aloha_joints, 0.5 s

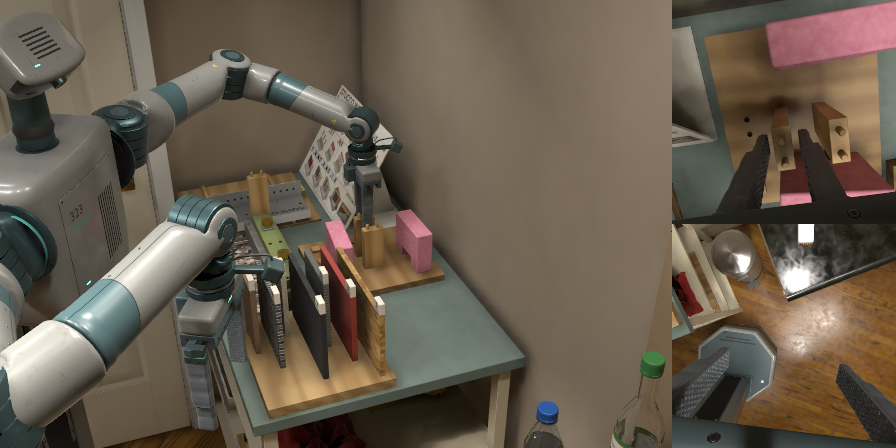R joints 109 59 -88 130 -71 97 -108, 439 -281 380, 0 0 -100, 0 -100 0, 128. L joints 79 82 -97 91 -92 72 -142, 483 641 117, 0 0 -100, 49 -87 0, 35. Torso joints 837. Base. Camera 785 -1100 1146, -18 84 -51, 98 19 -4
[1.385, 1.437, -1.699, 1.592, -1.605, 1.252, -2.471, 0.27, 1.909, 1.030, -1.545, 2.265, -1.233, 1.698, -1.882, 1.00, 0.837, 0.000, 0.000, 0.000]

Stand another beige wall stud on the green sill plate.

[1.377, 1.436, -1.701, 1.588, -1.605, 1.243, -2.473, 0.00, 1.909, 1.030, -1.545, 2.265, -1.233, 1.698, -1.882, 1.00, 0.837, 0.000, 0.000, 0.000]
